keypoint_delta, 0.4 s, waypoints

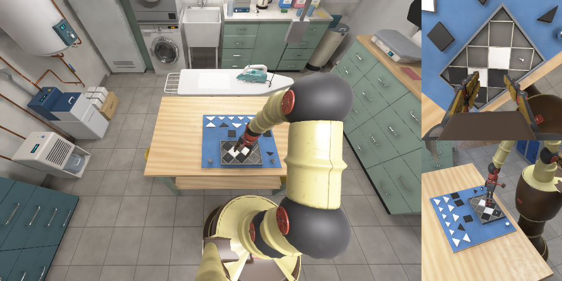R 198 845 424, -4 100 5, 76 6 -64, 63. Base. Camera 1806, 0 86 52, 100 0 0

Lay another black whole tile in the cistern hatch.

R465500651483505453527497524 B500500500
